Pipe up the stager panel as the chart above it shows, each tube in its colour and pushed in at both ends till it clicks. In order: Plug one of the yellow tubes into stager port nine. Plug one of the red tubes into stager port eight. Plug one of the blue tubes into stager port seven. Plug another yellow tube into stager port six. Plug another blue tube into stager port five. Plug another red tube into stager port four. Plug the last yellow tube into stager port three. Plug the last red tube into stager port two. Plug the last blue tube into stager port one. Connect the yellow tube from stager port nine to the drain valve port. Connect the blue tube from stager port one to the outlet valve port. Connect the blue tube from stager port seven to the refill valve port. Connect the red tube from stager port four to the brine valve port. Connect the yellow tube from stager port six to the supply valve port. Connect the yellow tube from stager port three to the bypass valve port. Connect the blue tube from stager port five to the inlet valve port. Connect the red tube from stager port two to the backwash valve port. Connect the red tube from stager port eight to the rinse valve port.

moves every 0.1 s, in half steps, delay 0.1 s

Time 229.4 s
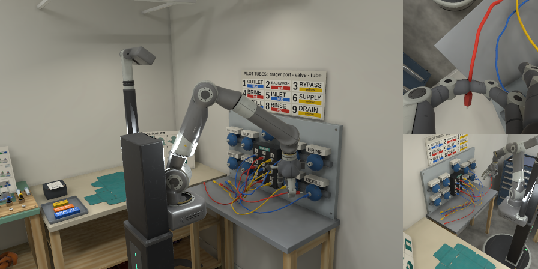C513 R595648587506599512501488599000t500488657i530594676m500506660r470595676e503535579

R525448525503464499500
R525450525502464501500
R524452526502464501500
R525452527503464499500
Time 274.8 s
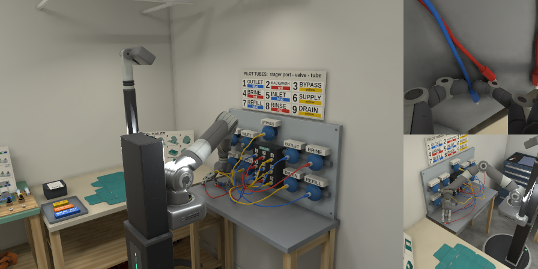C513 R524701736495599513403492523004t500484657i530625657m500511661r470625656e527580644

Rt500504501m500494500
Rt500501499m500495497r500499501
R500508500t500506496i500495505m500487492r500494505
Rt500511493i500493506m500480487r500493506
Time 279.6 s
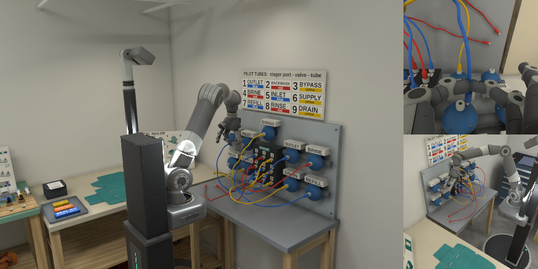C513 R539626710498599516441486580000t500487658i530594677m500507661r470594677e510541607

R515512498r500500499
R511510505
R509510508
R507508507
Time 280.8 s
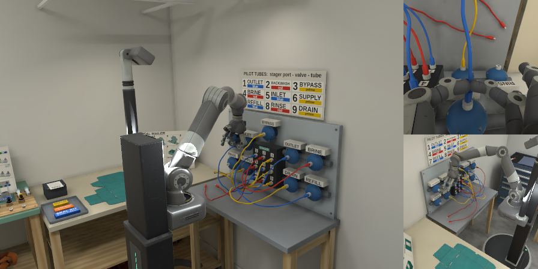C513 R547630713498599516441486580000t500487658i530595676m500506660r470594676e515546611

R518502509m500479486
hold
Rm500480486
hold
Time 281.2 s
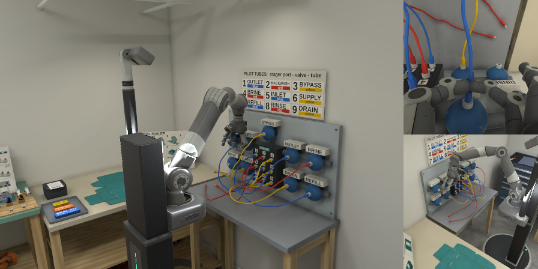C513 R547631713498599516441485580000t500487657i530595676m500506660r470594676e516546611

hold
R510500504t500510493i500504498m500483488r500504499
R499498494t500503497i500514493m500495494r500513493
R495498492t500495500i500523487m500508499r500524486
Rt500493500i500521487m500512500r500521486
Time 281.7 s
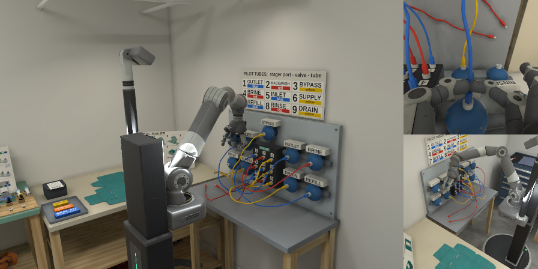C513 R546630712498599516441486580000t500487657i530602672m500507660r470601673e514544609

Rt500492501i500516489m500511500r500515489
Ri500510491r500510492
R498500499t500498500m500503500r500506496
Rm500499500
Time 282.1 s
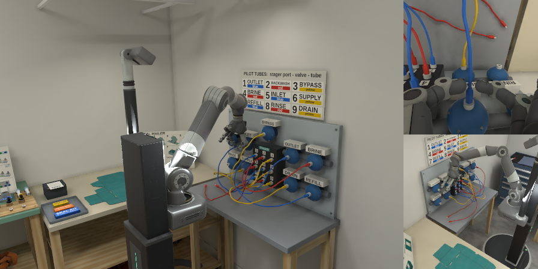C513 R547630712498599516441486580015t500480658i530621660m500519660r470620660e514545610

Rm500499500r500501499
Rm500499500
R499494497t500499500m500501500
R494472491
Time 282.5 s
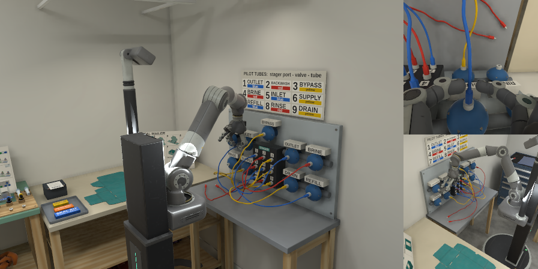C513 R546630712498599516441486580016t500480657i530624657m500518660r470621660e514544609

R488452485r500503497
R480450487500494500500r500503497
R471466498498488499500
R459492512497478498500r500503497
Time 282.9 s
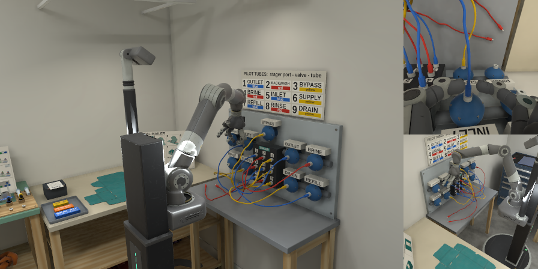C513 R544622709497599516440485578017t500479657i530624656m500519660r470619662e510542607

R447512521497470498500r500503497
R445528525498466496500r500503497
R448536524498464496500r500503497
R453540523498462496500
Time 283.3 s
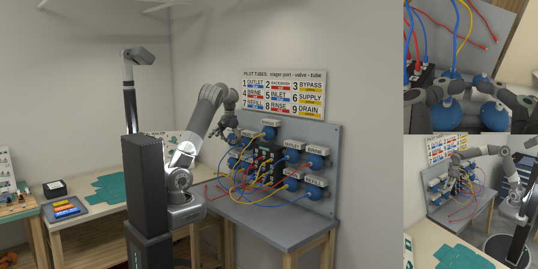C513 R531625714497599513422489561017t500479657i530624656m500519660r470617664e510543611

R457544523499462497500
R461548521499464497500
R465550518499464497500r500506495
R471554517501464498500
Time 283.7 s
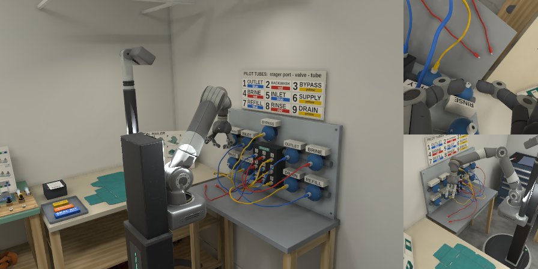C513 R523634718496599511409492540017t500479657i530624656m500519660r470616665e512545615

R475556517501464498500
R481558516501464498500r500505496
R483560516501462498500r500505496e530530523
R487562513501462498500r500505496e530534523
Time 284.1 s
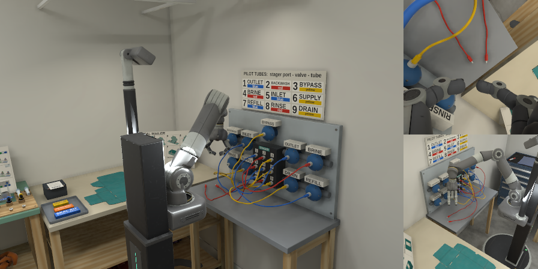C513 R517648723494599509401493508017t500479657i530624656m500519660r470619662e518553622

R493564512501464498500r500504496
R493566512503464499500r500503497
R494566513503464499500
R497566512500464500500
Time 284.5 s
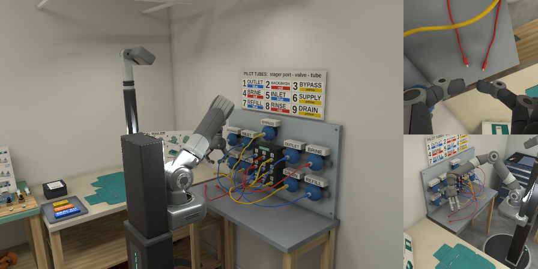C513 R515661725493599508402494482017t500479657i530624656m500519660r470623658e522559627

R499566513500464500500
R499566513502466501500
R500560512503468499500
R501546510503474499500
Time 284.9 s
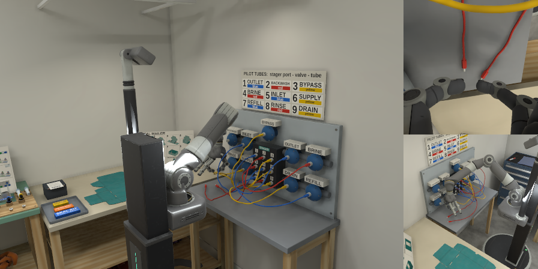C513 R514678728490599505412494453017t500479657i530624656m500519660r470624657e528571635

R502532508501482498500
R501516503500492500500
hold
hold
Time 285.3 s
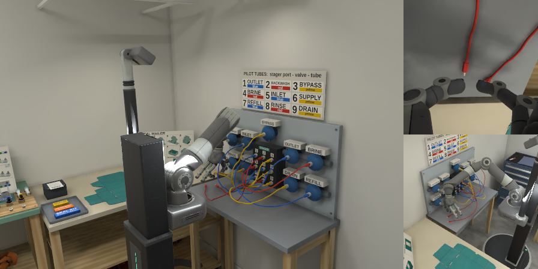C513 R514684730490599505418494443017t500479657i530624656m500519660r470624657e529574637

hold
R501500498500498500500
R503508492499492497500
R504520486498484496500
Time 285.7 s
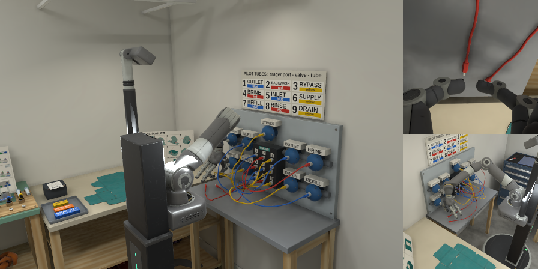C513 R515684730490599505419495442017t500479657i530624656m500519660r470625657e529574637

R508530484496476495500
R514534485493472493500
R516532489493474493500
R516528493495476492500
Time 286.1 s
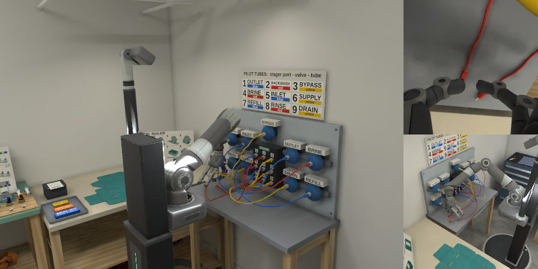C513 R517691726494600499431495428017t500479657i530624656m500519660r470625657e529577639

R513534494497482493500
R508542495499490497500
R503538499
R500528500500500500500e507520507
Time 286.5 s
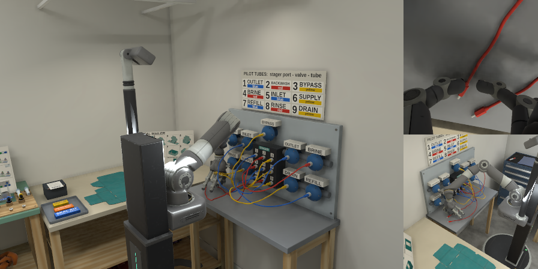C513 R519698725497600497440496420017t500479657i530624656m500519660r470625657e530580641

R500516500
hold
Rt500499502
hold
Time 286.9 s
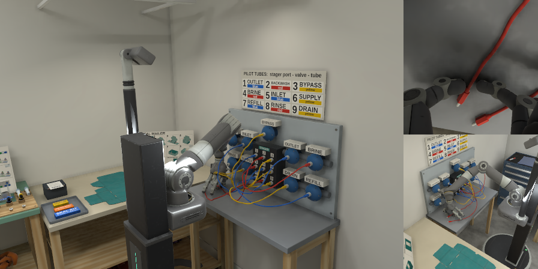C513 R519701725498600497440496420017t500479656i530624656m500519660r470625657e531583642

Rt500502502m500496500
Rt500503501m500495500
R498504499t500503501
Rt500503501m500495500
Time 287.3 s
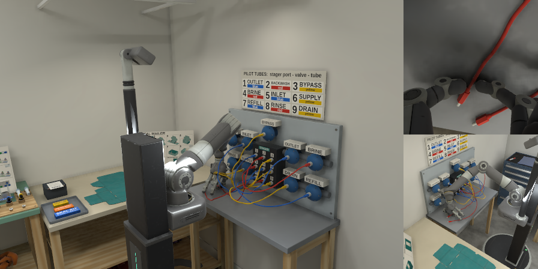C513 R520701725498600497440496420013t500481657i530624656m500517660r470625657e531583642

Rt500503501m500495500
Rt500503501m500495500
Rt500503501m500495500
Rt500503501m500495500
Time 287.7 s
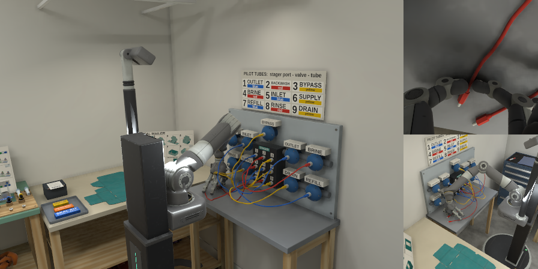C513 R520701725498600497440496420004t500484657i530624656m500511660r470625657e530583642

Rt500504501m500495500
Rt500504500m500494499
Rt500502499i500500501m500495497
R498508499t500507496i500498502m500487492r500495505
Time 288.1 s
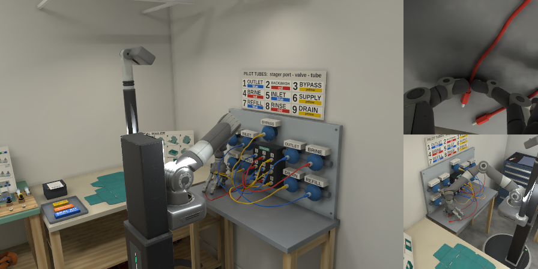C513 R519701725498600497440496420001t500485658i530624656m500510661r470625657e530583642

Rt500512493i500493506m500480487r500493506
Rt500513492i500493506m500479486r500493506
Rt500512493i500492506r500492506
Ri500492506m500482488r500492506
